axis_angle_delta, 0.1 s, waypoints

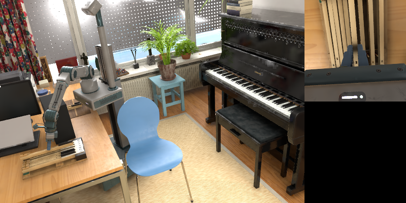R 618 443 108, 31 -11 -94, -33 -94 0, 10. Base. Camera 923 2008 1039, -54 -72 -44, -76 64 -12

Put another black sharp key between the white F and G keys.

position: -0.4 -0.5 -0.6; rotation: 0.20 -0.32 0.92 0.5; gripper: 0.0
base: 0.0 0.0 -0.1
